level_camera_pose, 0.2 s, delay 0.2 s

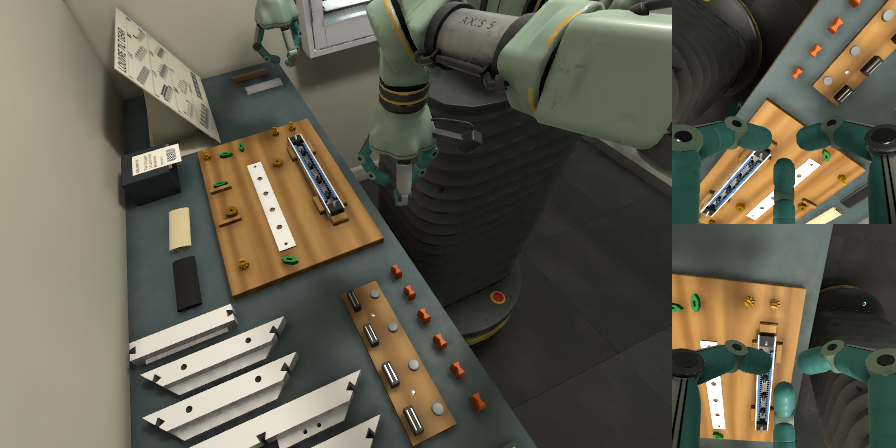R -153 399 841, 0 100 0, 100 0 -3, 24, tips 0 -20 132, 18 10 133, -17 10 133. L 63 398 399, 0 100 0, 1 0 -100, 24, tips 0 20 132, 17 -10 133, -17 -10 132. Base. Camera 1368, -6 77 64, 100 8 0
R462600460500600500600500497024t500500500i500500500m500500500 L516600350500600500501500400024t500500500i500500500m500500500 B500500500

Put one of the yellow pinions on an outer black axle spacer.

R448618456500600500600500498024t500500499m499500500 Lt500500499
